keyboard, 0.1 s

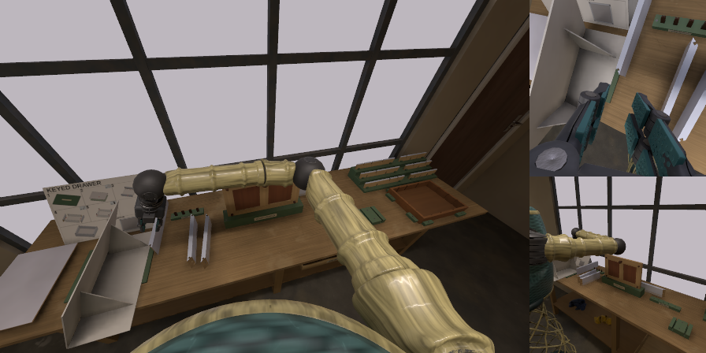R -418 556 377, -42 91 6, 88 39 27, 33. Base. Head -5 41. Camera 1671, 0 66 76, 100 0 0

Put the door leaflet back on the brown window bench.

> a25 r2 s9 k2 j1
